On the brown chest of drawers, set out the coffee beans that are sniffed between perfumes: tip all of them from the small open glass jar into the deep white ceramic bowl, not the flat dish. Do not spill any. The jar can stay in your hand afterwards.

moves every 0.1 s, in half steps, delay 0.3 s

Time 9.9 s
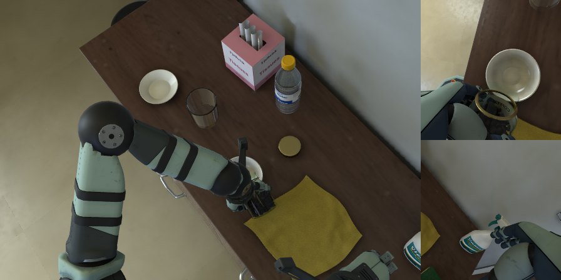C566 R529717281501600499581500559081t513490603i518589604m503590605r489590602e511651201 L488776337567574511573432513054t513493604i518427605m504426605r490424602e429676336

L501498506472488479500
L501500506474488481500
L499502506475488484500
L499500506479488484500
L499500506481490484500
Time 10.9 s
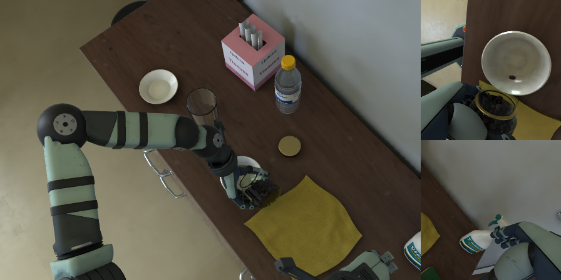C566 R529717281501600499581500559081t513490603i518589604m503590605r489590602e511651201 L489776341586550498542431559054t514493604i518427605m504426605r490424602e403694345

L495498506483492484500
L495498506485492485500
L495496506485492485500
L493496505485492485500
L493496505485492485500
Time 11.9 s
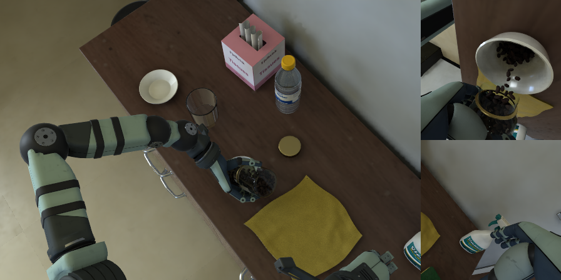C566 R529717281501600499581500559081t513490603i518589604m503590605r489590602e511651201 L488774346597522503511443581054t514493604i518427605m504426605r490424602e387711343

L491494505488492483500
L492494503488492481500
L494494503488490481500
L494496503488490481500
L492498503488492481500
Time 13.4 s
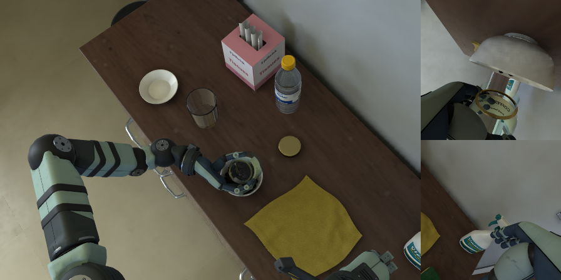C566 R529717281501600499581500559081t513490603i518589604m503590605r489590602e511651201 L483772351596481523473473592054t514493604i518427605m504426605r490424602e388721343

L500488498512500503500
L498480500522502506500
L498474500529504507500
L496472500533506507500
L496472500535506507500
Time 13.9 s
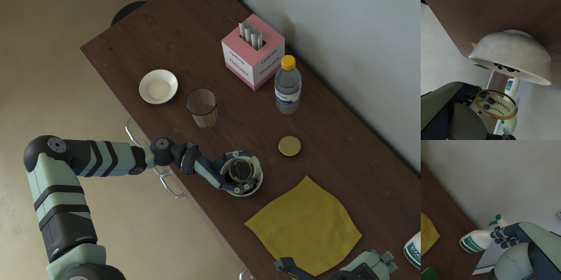C566 R529717281501600499581500559081t513490603i518589604m503590605r489590602e511651201 L483769351596482520475461589054t514493604i518427605m504426605r490424602e383720341

L496472502535506509500
L496472504535506509500
L496474504535506509500
L494474503535506509500
L494474503535506507500
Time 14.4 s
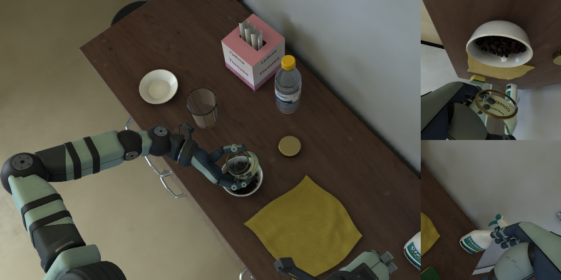C566 R529717281501600499581500559081t513490603i518589604m503590605r489590602e511651201 L482762352598484509483433572054t514493604i518427605m504426605r490424602e372724334

L493474505535506507500
L493476505535506509500
L493476507535506509500
L491476507535506507500
L491476507535506507500
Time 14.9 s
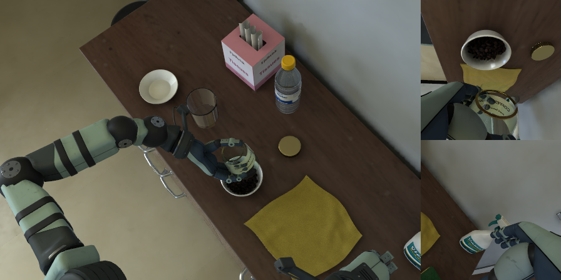C566 R529717281501600499581500559081t513490603i518589604m503590605r489590602e511651201 L480757354599490499491413549054t514493604i518427605m504426605r490424602e371724333

L491478509535504507500
L489478511535504507500
L489480511535506507500
L489480511535506507500
L487480511535506507500
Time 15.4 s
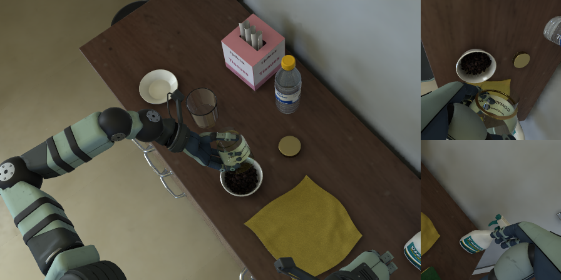C566 R529717281501600499581500559081t513490603i518589604m503590605r489590602e511651201 L478752357600499492500402517054t514493604i518427605m504426605r490424602e371723333

L487482511535506507500
L487482513535506507500
L485482515535504507500
L485484515535504507500
L485484515535506509500
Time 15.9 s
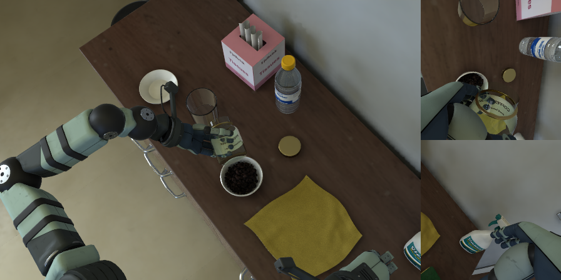C566 R529717281501600499581500559081t513490603i518589604m503590605r489590602e511651201 L474747361599509488507402484054t514493604i518427605m504426605r490424602e370723333

L485486515535506509500
L484486517535506507500
L482486516535504507500
L480486516535504507500
L480488518535506507500
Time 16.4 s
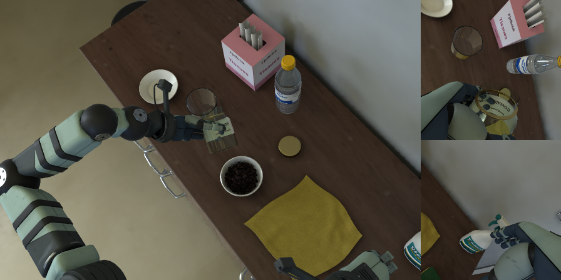C566 R529717281501600499581500559081t513490603i518589604m503590605r489590602e511651201 L470744366597521488513413452054t514493604i518427605m504426605r490424602e369723332

L480488518535506507500
L480490520535506507500
L478492520535506507500
L478492520535504507500
L478492520537504508500
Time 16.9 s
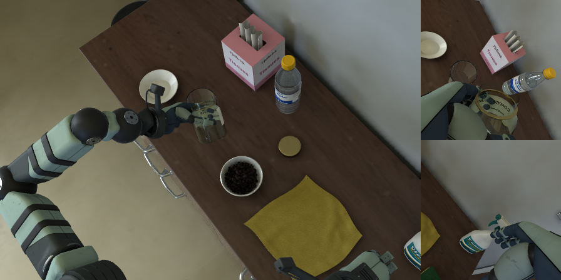C566 R529717281501600499581500559081t513490603i518589604m503590605r489590602e511651201 L464742372595531492515435425054t514493604i518427605m504426605r490424602e366726329

L476492522537506508500
L476494524535506507500e480512476
L476494524533504507500e480512476
L476494522531504507500
L482496516524504504500
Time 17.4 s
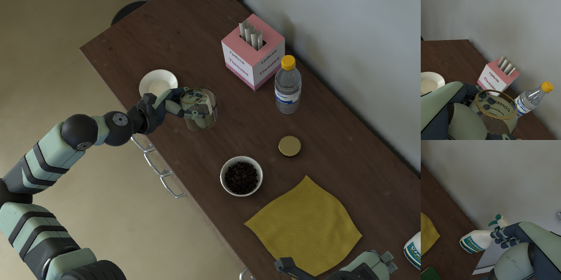C566 R529717281501600499581500559081t513490603i518589604m503590605r489590602e511651201 L458741379592540499514466407054t514493604i518427605m504426605r490424602e362730323

L489496509516502504500
hold
hold
hold
hold
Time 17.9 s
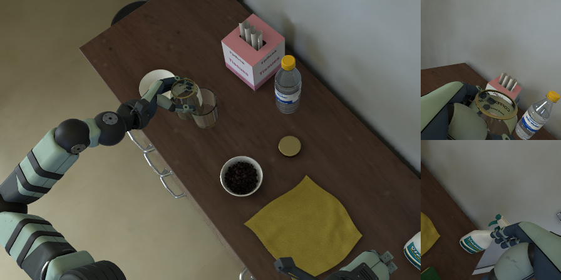C566 R529717281501600499581500559081t513490603i518589604m503590605r489590602e511651201 L454741383590543505513484402054t514493604i518427605m504426605r490424602e360733319

hold
hold
hold
hold
hold
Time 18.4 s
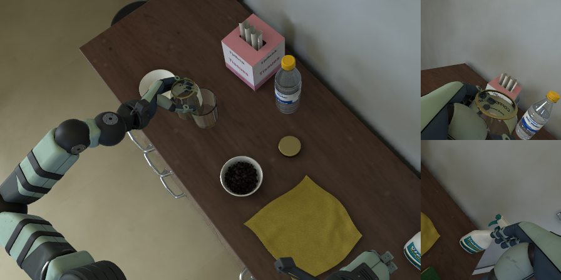C566 R529717281501600499581500559081t513490603i518589604m503590605r489590602e511651201 L454741383590543505513484402054t514493604i518427605m504426605r490424602e360733319

hold
hold
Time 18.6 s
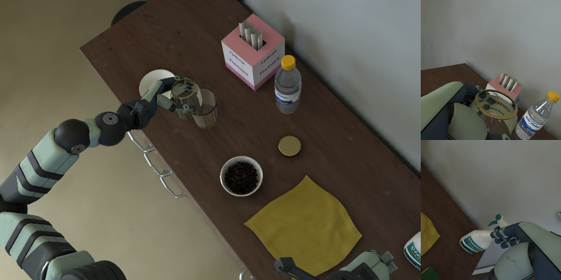C566 R529717281501600499581500559081t513490603i518589604m503590605r489590602e511651201 L454741383590543505513484402054t514493604i518427605m504426605r490424602e360733319

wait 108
Lt504452483m500519496r500507500
hold
hold
hold
hold
hold
hold
hold
hold
hold
hold
hold
hold
hold
hold
hold
hold
hold
hold
hold
hold
hold
hold
hold
hold
hold
hold
hold
hold
hold
hold
hold
hold
hold
hold
hold
hold
hold
done
